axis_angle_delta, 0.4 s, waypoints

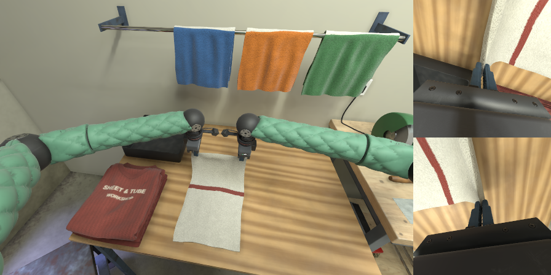R 718 -155 911, 16 -3 -99, 98 -15 16, 4. L 747 47 911, 16 -2 -99, -98 14 -16, 6. Base. Head 0 41. Camera 150 -1 1533, 75 0 -66, 0 -100 0

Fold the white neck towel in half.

right position: -5.9 0.9 4.0; rotation: -0.15 -0.99 0.01 4.2; gripper: 0.0
left position: -5.9 1.0 4.1; rotation: -0.19 -0.98 0.01 3.9; gripper: 0.8
base: 0.0 0.0 0.0
head: 0.2 0.1
